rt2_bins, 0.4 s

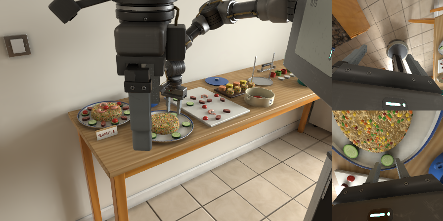R 492 -412 41, 0 0 -100, 90 -43 0, 43. L 514 369 441, 0 0 -100, 0 -100 0, 110. Camera 477 669 604, 4 -89 -46, -100 -5 1

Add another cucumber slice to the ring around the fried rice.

0 126 97 146 128 129 88 148 128 128 128 128 128 128 0
